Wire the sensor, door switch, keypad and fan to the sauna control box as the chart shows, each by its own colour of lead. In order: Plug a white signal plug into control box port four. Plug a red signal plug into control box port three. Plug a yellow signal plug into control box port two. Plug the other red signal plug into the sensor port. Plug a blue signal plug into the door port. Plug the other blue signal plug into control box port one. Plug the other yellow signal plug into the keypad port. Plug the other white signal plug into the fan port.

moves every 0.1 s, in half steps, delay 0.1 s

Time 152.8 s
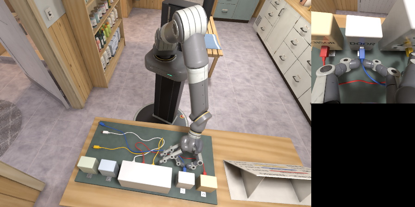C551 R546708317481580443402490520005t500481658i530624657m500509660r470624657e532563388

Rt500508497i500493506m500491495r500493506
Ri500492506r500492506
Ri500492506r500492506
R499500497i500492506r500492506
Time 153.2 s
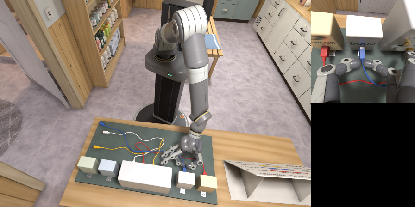C551 R546708317481580443402490519004t500482659i530615664m500509661r470616664e532563388

R499500494i500492505r500492505
R500498490i500492505r500492505
R497498486i500492505r500492505
R495500482i500492505r500492505
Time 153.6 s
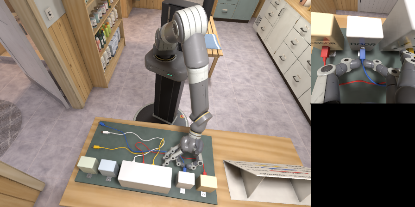C551 R546708317481580443402490519004t500482659i530606671m500509660r470607670e532563388

R496500478i500493504r500492504
R496498478i500496502m500490495r500493503
R496498478
Ri500498501r500497502
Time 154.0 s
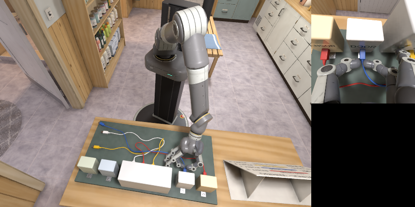C551 R546708315481580443402490520004t500482659i530599675m500510660r470597675e532564388

hold
R497500483
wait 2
R498500489
R499500494
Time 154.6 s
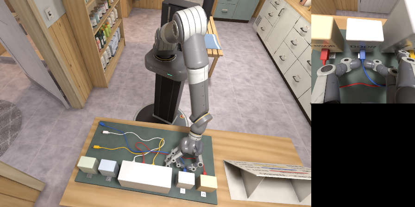C551 R546708315481580443402490520005t500482659i530597676m500510660r470595677e532564388

R500500500
R502500504
R502500504
Rt500506497i500499500m500493497
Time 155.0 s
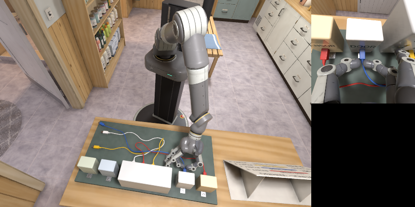C551 R546708316480580443402490520004t500482659i530597676m500509660r470595677e532563388

R501500503m500492496
Rt500507496i500499500m500491495
Ri500499500r500500499
R501500503t500503497i500507496m500496496r500508496
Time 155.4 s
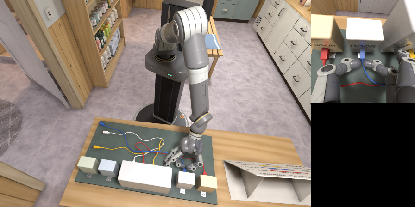C551 R546708316481580443402490520004t500482659i530596676m500509661r470595677e532563388

Rt500497498i500519489m500506498r500520488
Rt500493499i500521488m500512499r500522486
Ri500516489m500513501r500519486
R500498500i500513490r500512491
